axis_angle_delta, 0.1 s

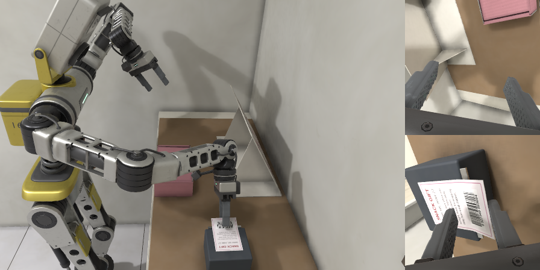R 553 -320 103, 1 -50 -87, -1 87 -50, 38. L 343 130 339, 57 0 -82, -71 50 -50, 80. Base. Camera 391 -981 808, 10 85 -52, 99 -9 6

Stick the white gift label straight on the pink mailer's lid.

right position: 0.0 -0.1 0.2; rotation: -0.19 -0.38 -0.91 0.1
base: 0.0 0.0 0.0
